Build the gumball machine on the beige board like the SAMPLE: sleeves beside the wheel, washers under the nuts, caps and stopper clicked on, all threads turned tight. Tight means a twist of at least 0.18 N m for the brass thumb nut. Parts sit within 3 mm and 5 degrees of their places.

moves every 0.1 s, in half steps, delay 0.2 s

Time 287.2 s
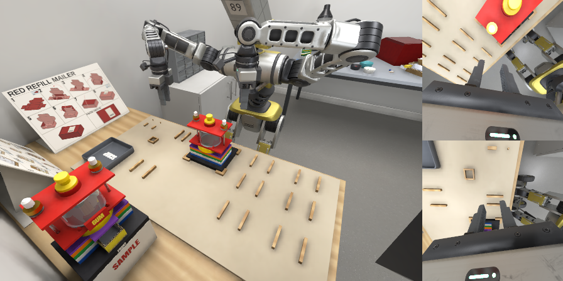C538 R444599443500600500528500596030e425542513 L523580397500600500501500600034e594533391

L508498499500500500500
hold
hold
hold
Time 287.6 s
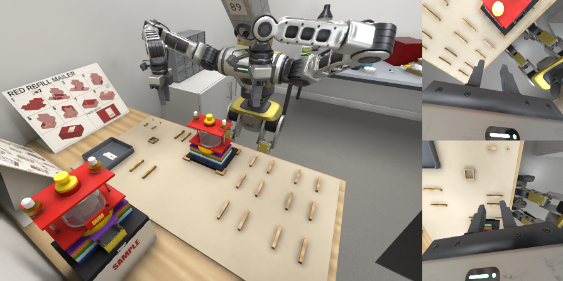C538 R444599443500600500528500596030e425542513 L530578396500600500501500600034e601534391

hold
hold
hold
hold
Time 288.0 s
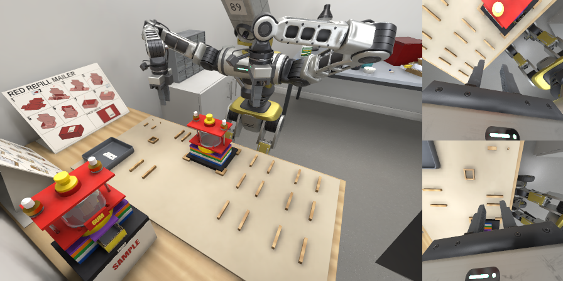C538 R444599443500600500528500596030e425542513 L530578396500600500501500600034e601534391

hold
hold
hold
hold
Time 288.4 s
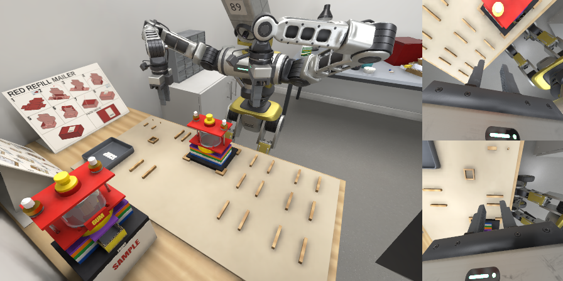C538 R444599443500600500528500596030e425542513 L530578396500600500501500600034e601534391

done
